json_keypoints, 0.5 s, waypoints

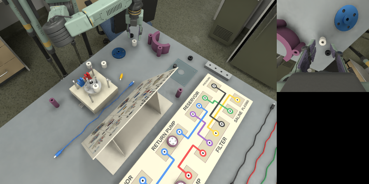R 610 167 76, 0 0 -100, -81 -58 0, 45. Base. Camera 1098 -389 783, -29 37 -88, 75 66 3
{"arm": {"points": [610.4, 167.0, 196.5, 636.4, 185.8, 76.4, 583.7, 148.1, 76.5]}, "base": [0.0, 0.0, 0.000]}

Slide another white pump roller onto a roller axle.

{"arm": {"points": [610.9, 167.2, 150.9, 636.9, 186.2, 30.8, 584.2, 148.5, 30.9]}, "base": [0.2, 0.1, 0.000]}
